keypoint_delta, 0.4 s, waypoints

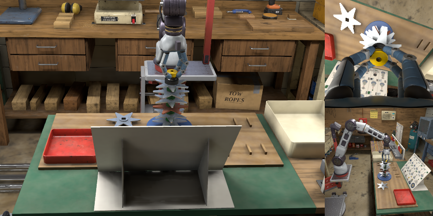R 54 594 1412, 1 100 0, 93 -1 36, 16, tips 19 -15 145, 18 17 145, -18 16 146, -18 -17 146. Base. Camera 844, 1 47 89, 100 -3 0

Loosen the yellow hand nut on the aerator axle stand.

R499499501525500482476500517t500499500i500501500m500501500r500500499 B500500500
